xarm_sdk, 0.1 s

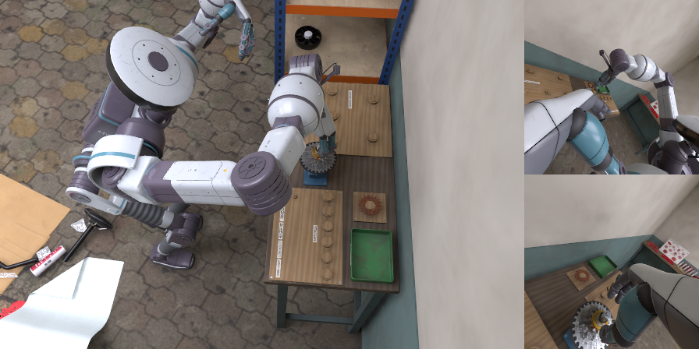R 639 31 1007, 0 1 -100, 42 -91 -1, 56, tips 21 20 153, 34 96 155, 9 96 155. L 296 269 1151, -40 -86 -31, -92 35 20, 119, tips 21 14 152, 30 -130 154, 6 -130 154. Base. Camera 604 -827 2341, -9 47 -88, 99 14 -2
right.set_servo_cartesian([638.6, 31.4, 1006.6, -179.6, -0.5, 24.7])
right.set_gripper_position(397)
right.move_thumb(21.5, 20.0, 153.1)
right.move_index(33.6, 95.7, 154.5)
right.move_middle(9.1, 96.1, 154.7)
left.set_servo_cartesian([296.0, 269.4, 1150.8, 148.2, -68.3, -81.1])
left.set_gripper_position(850)
left.move_thumb(21.4, 13.6, 151.9)
left.move_index(29.9, -129.7, 153.6)
left.move_middle(5.8, -130.2, 154.5)
base.move(0.0, 0.0, 0.0)

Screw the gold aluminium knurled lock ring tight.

right.set_servo_cartesian([633.1, 24.8, 1028.6, -179.6, -0.5, 34.2])
right.move_thumb(21.5, 20.1, 153.2)
right.move_index(33.2, 95.9, 154.2)
right.move_middle(8.7, 96.1, 154.9)
left.set_servo_cartesian([295.9, 269.1, 1150.7, 148.2, -68.2, -81.2])
left.move_thumb(21.3, 13.5, 151.9)
left.move_index(30.0, -129.6, 153.6)
left.move_middle(5.8, -130.1, 154.5)
